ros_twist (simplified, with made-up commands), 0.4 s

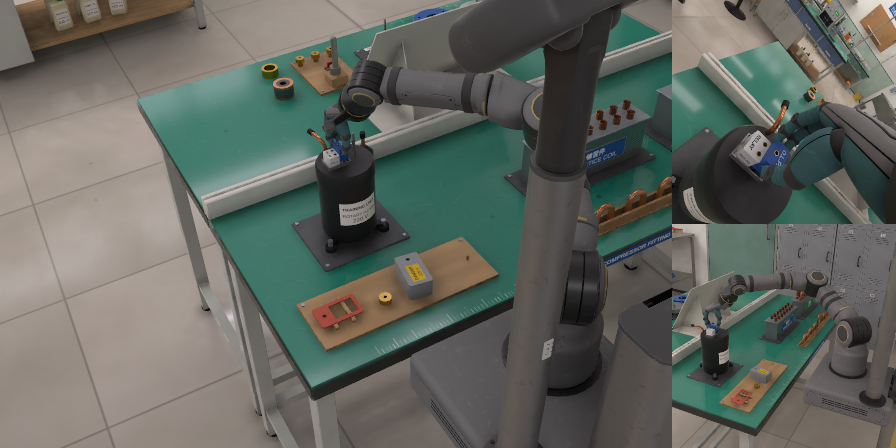R 624 72 221, 1 0 -100, 100 2 1, 26, tips 13 20 105, 21 58 105, 5 58 105. Base. Camera -506 585 1099, 69 -30 -66, -45 -89 -7

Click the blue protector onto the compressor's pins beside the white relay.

twist: {linear: {x: 0.001, y: 0.001, z: -0.019}, angular: {x: 0.00, y: 0.00, z: 0.00}}
gripper: {position: 0.011}
thumb: {thumb_x: 0.000, thumb_y: 0.000, thumb_z: 0.000}
index: {index_x: 0.000, index_y: 0.000, index_z: 0.000}
middle: {middle_x: 0.000, middle_y: 0.000, middle_z: 0.000}
cmd_vel: {linear: {x: 0.000, y: 0.000}, angular: {z: 0.000}}
